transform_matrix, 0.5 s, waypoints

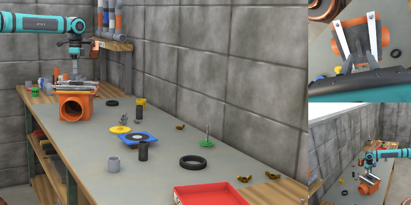R 567 389 239, 0 0 -100, 4 100 0, 40. Camera 780 -1529 547, 9 97 -24, 100 -9 2
matrix: -0.999 0.039 -0.004 0.567 0.039 0.999 -0.002 0.389 0.004 -0.003 -1.000 0.239; gripper: 0.040

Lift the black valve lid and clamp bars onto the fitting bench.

matrix: -0.998 0.068 0.005 0.566 0.068 0.998 -0.001 0.389 -0.005 -0.001 -1.000 0.176
